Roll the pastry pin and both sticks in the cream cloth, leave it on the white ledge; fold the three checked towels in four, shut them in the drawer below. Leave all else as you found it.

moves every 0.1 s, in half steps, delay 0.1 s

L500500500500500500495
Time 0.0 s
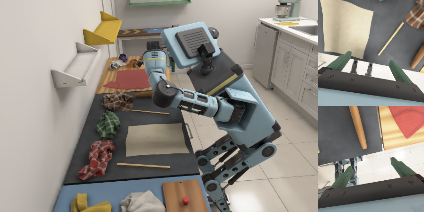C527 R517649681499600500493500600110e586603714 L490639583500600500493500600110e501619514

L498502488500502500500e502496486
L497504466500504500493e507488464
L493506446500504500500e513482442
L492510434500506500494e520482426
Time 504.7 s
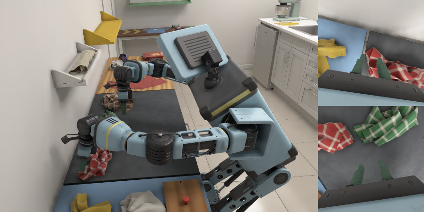C527 R449661554494600499493500600042e492624618 L411681469473596498493500600035e495634436

R515496532500500496500 L496514498
R515498528500500496500 L496512500
R513498522500500494500 L496508500
R510498516 L498506500
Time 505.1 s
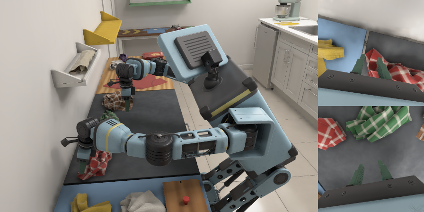C527 R453660561497600499493501600042e494624624 L410683469473596498493500600035e495635437

R506500512500500496500 L500506500
hold
hold
hold
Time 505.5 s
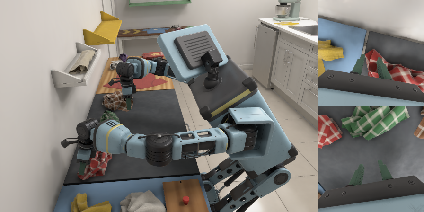C527 R454660563500600499493501600042e495625625 L410684469473596498493500600035e495636437

L498508500500500500497
L496518500
L496526500
L496526500
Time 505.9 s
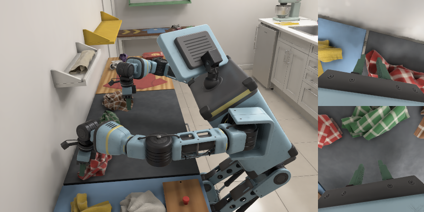C527 R454660563500600499493501600042e495625625 L409688469473596498493500600032e495637437

L496524500502500502500
L496520500
hold
L498502502500500500497
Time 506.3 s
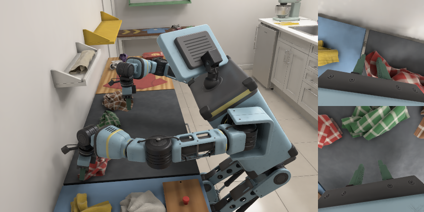C527 R454660563500600499493501600042e495625625 L408692469472596499493499600032e495640437

hold
hold
hold
hold
L500500498500500500490
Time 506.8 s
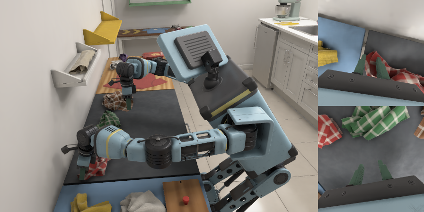C527 R454660563500600499493501600042e495625625 L408692469472596499493499600029e495640438

L500500500500500500490
L500500500500500500490
L500500500500500500490
L500500500500500500490
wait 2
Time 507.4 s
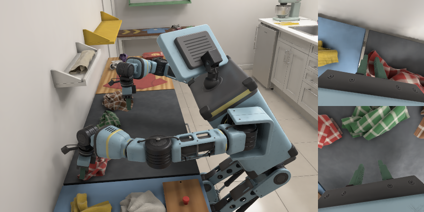C527 R454660563500600499493501600042e495625625 L408692469472596499493499600019e495640438

L500500500500500500491
L500500500500500500495
hold
hold
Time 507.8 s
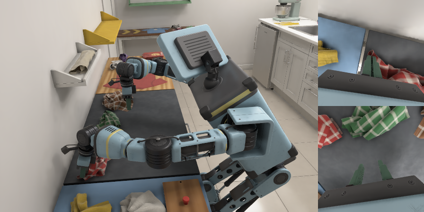C527 R454660563500600499493501600042e495625625 L408692469472596499493499600002e495640438

hold
hold
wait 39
L502490500
L504480502498500500500
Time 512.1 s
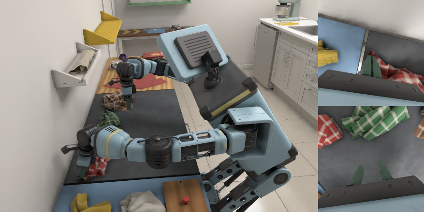C527 R454660563500600499493501600042e495625625 L409691469472596499493499600002e495639437

L508470502
L510466504
L512462504
L514460506
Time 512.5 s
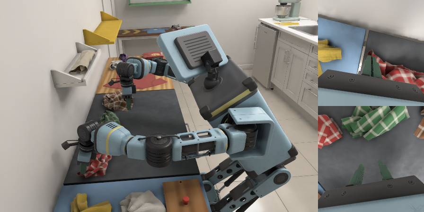C527 R454660563500600499493501600042e495625625 L410685469472596498493500600002e495635436

L516460506
L520456508500500502500
L526454511500500504500e513468474
L530452511500500506500
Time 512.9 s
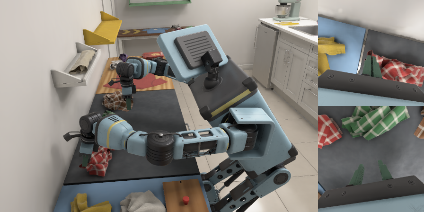C527 R454660563500600499493501600042e495625625 L414675471471596498493500600002e497630431

L534450513
R500500500 L538450515500500504500
L540446517500500504500
L544446515500500504500
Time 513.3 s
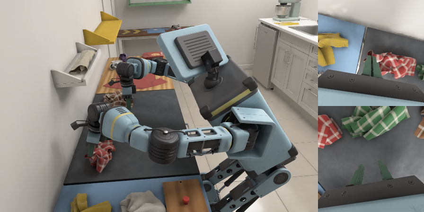C527 R454660563500600499493501600042e495625625 L423663474467594497493501600002e500624426

L544444517500500504500
L542446517500500504500
L540446517500500504500
L540448517500500504500
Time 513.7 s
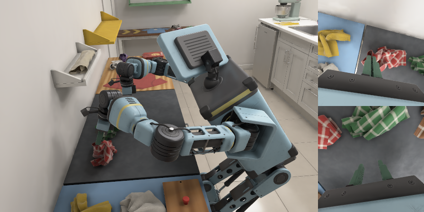C527 R454660563500600499493501600042e495624625 L432652477463593497493500600002e503617422

L540450517500500506500
L540448517500500506500
L542448517500500506500
L542448519500500506500
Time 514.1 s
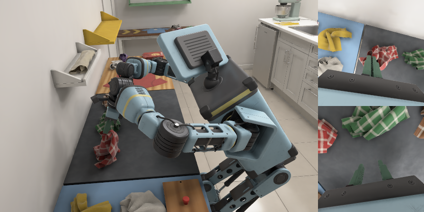C527 R454660563500600499493501600042e495624625 L441640481459591497493500600002e506612421

L542448519500500508500
L541448521500500508500
L540448519500500506500
L539446521500500506500
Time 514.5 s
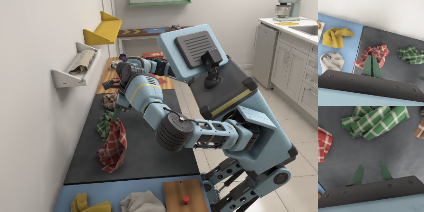C527 R454660563500600499493501600042e495624625 L451627486453588497493500600002e509605421

L540448519500500506500
L538448517500500508500e516464508
L536446517500500508500e518462510
L534446517498500508500
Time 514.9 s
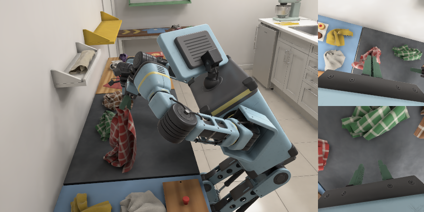C527 R454660563500600499493501600042e495625625 L459617489448586496493500600002e512598423

L532442517498500508500
L532438517500500510500
L532436515500500510500
L532436515500500510500
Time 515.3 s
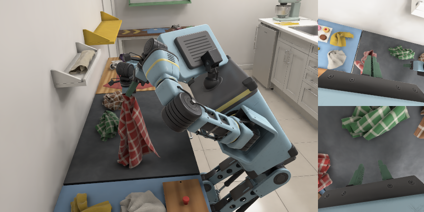C527 R454660563500600499493501600042e495625624 L466604493443582495493500600002e516590427

L530440515500500510500
L524446513500500512500
L518456510500500512500
L512468506500500510500
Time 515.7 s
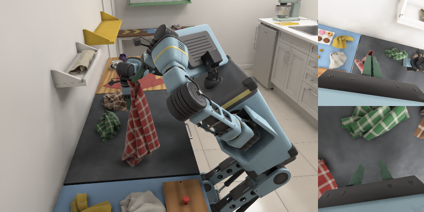C527 R454660563500600499493501600042e495625624 L472592496436577495493500600002e519584430

L506482502
hold
hold
hold
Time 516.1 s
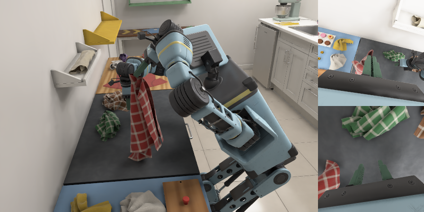C527 R454660563500600499493501600042e495625624 L474588496433574495493500600002e520583430

hold
hold
hold
hold
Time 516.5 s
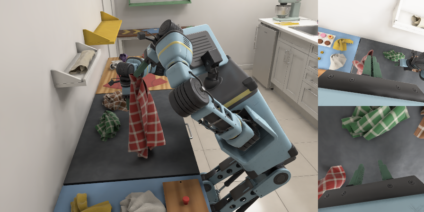C527 R454660563500600499493501600042e495625625 L474588496433574495493500600002e520583430

hold
hold
hold
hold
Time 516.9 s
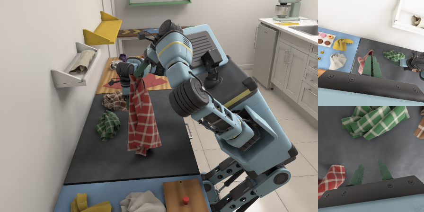C527 R454660563500600499493501600042e495625625 L474588496433574495493500600002e520583430

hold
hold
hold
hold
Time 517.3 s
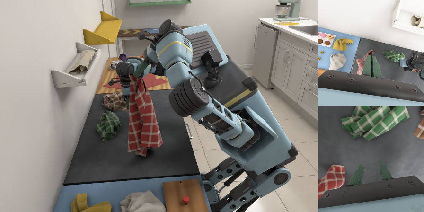C527 R454660563500600499493501600042e495625625 L474588496433574495493500600002e520583430

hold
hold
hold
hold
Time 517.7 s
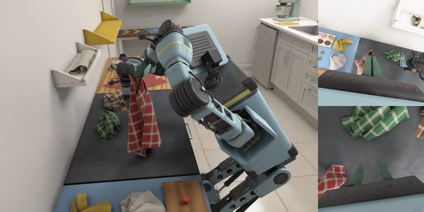C527 R454660563500600499493501600042e495625625 L474588496433574495493500600002e520583430

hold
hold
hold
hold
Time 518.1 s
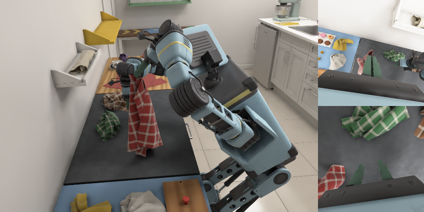C527 R454660563500600499493501600042e495625625 L474588496433574495493500600002e520583430

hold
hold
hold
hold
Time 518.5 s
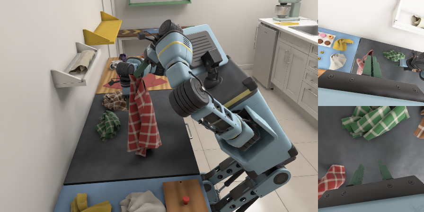C527 R454660563500600499493501600042e495625625 L474588496433574495493500600002e520583430

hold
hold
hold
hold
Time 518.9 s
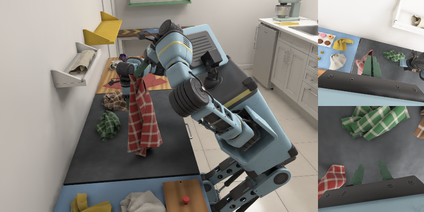C527 R454660563500600499493501600042e495625625 L474588496433574495493500600002e520583430

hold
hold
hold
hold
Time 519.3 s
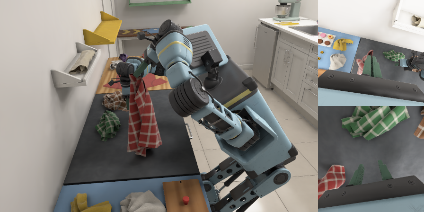C527 R454660563500600499493501600042e495625625 L474588496433574495493500600002e520583430

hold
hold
R516502496490500500500
R534504493478500497500
